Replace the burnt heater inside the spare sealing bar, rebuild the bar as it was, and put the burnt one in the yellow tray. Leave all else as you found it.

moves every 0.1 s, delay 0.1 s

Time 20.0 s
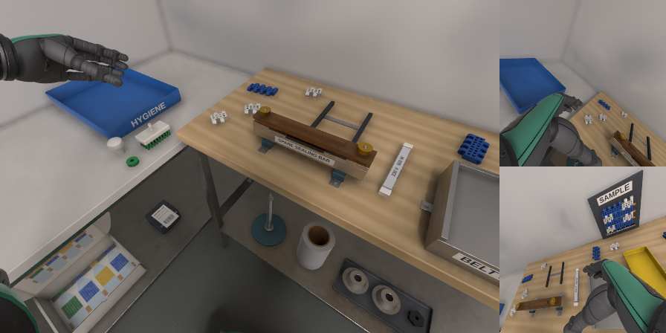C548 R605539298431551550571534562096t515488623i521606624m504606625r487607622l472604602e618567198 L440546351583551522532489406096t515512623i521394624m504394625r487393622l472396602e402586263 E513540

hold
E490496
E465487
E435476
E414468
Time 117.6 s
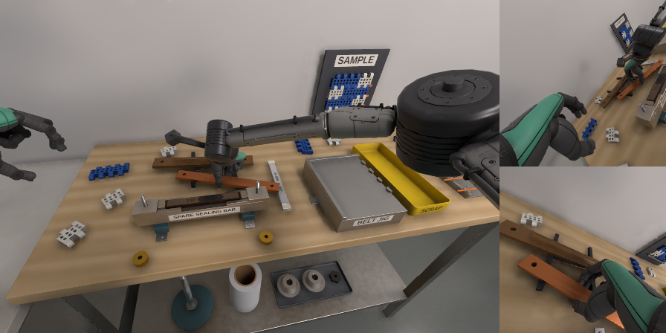C539 R485606369492600502516500599026t515526624i523567625m506567625r490540561l479540555e559530309 L411564330511594532470534411050t515486624i524421625m506420626r490460566l479461559e374532212 E488531

R500481500e501489499
R500485500r500501497l500501498
hold
hold
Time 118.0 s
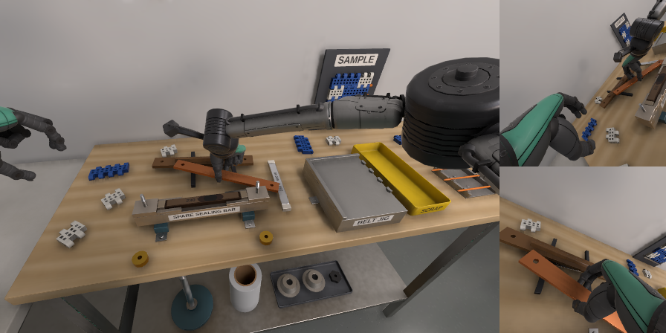C539 R485601369492600502516500599026t515526624i523567625m506567626r490541558l478540553e559527309 L411564330511594532470534411050t515486624i524421625m506420626r490460566l479461559e374532212 E488531

Rr500501499l500501499
R501498499
R501503499
R500509499
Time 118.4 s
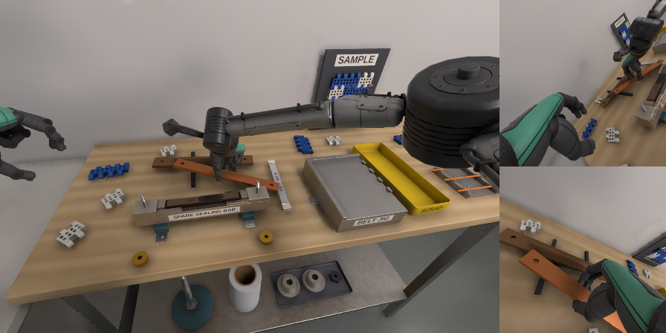C539 R485601369491600502516500599026t515526624i523567625m506567626r490542557l478542552e559527309 L411564330511594532470534411050t515486624i524421625m506420626r490460566l479461559e374532212 E488531

R498509500500498500500
R496506500500497500500
R494502500500496500500
R493499500500495500500
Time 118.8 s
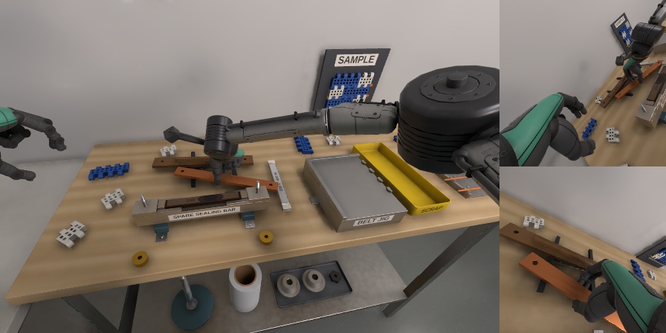C539 R484605369492600501513500599026t515526624i523567625m506566626r490542557l478542551e559529309 L411564330511594532470534411050t515486624i524421625m506420626r490460566l479461559e374532212 E488531

R493497501500494500500
R493497501500494500500
R493497501500494500500
R493498500500495500500
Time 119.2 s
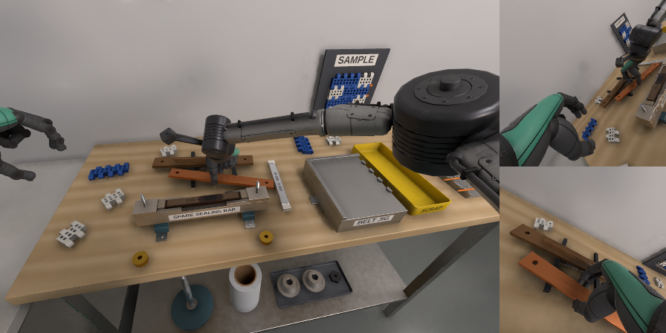C539 R481605370492600500505500600026t515526624i523567625m506567626r490542557l478542551e557530309 L411564330511594532470534411050t515486624i524421625m506420626r490460566l479461559e374532212 E488531

R493499500500495501500
R493498501500494500500
R494497501500494500500
R493498501500495500500
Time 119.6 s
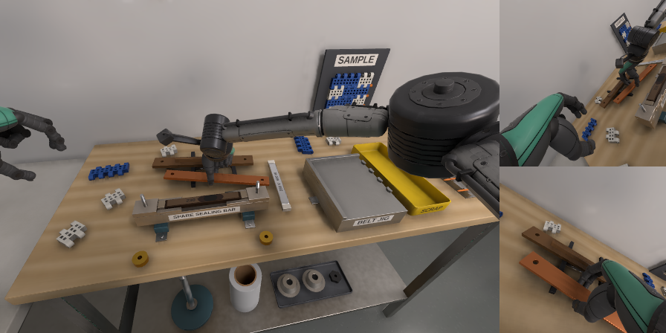C539 R478605371492600500498500600026t516526624i523567625m506566626r490542557l478542551e556531309 L411564330511594532470534411050t515486624i524421625m506420626r490460566l479461559e374532212 E488531

R493498501500495501500e496499500
R493497501501494501500e497498500
R493497501501494500500t502537484r500501499l500500499e496499500
R493498500500494500500
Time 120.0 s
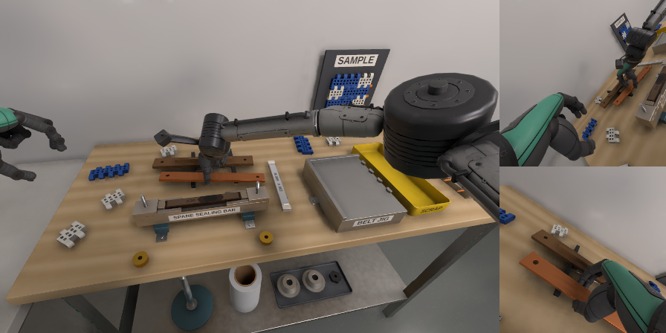C539 R475605371491600499489500599026t516526624i523567625m506566626r490542557l478542551e555531309 L411564330511594532470534411050t515486624i524421625m506420626r490460566l479461559e374532212 E488531

R493498500500495500500
R494498501500495500500
R495501501500496500500
R497503500500497500500
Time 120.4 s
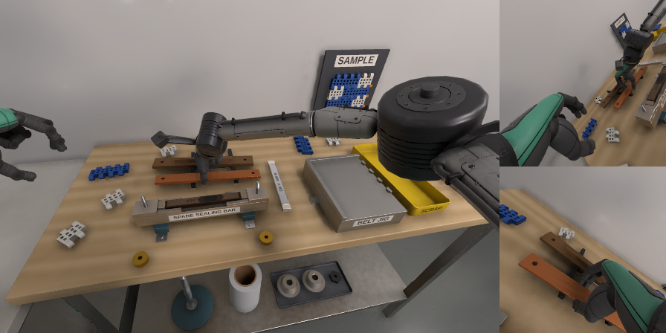C539 R472606372492600498482500598026t515526624i523567625m506566626r490543556l478542551e553532309 L411564330511594532470534411050t515486624i524421625m506420626r490460566l479461559e374532212 E488531

R498502499
hold
R500500499
hold
R500498500
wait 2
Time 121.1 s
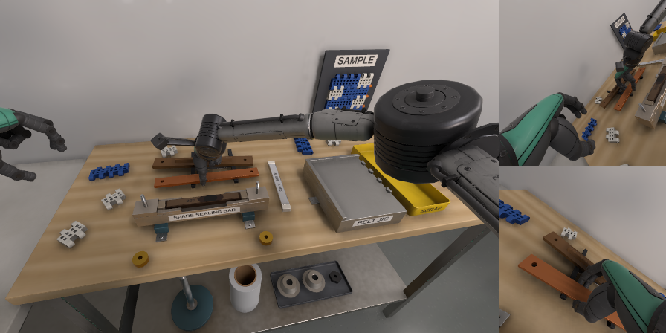C539 R471607372492600498480500598026t515526624i523567625m506566626r490543556l478542551e553533309 L411564330511594532470534411050t515486624i524421625m506420626r490460566l479461559e374532212 E488531

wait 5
Rt502535485i498482494m499481491
R500500499t501518495i499491498m500490497
R501501500t500499500i500501500m500499500
Rm500501500
Rt500499500i500502500m500502500
R500501499t500499500i500502500m500502500
R500500499t500498500i500503500m500503500
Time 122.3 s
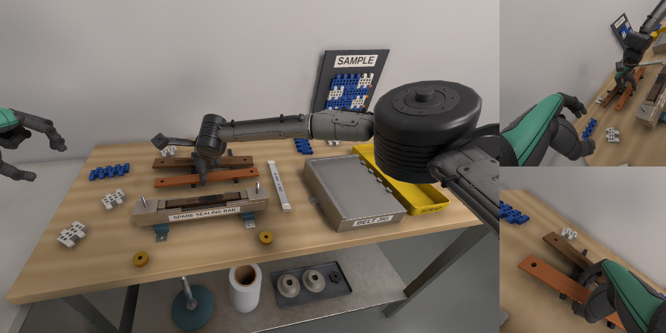C539 R472607372492600498480500598030t515523625i523568625m506568626r490543556l478542551e553534310 L411564330511594532470534411050t515486624i524421625m506420626r490460566l479461559e374532213 E488531

R500491500t500493499i500508500m500508499r500499502l500499501
R500480499t500495500i500507500m500506499r500498506l501498505
R501470495i500503500r500499505l501499504
R503466488500500498500m500501500r500499503l501499506
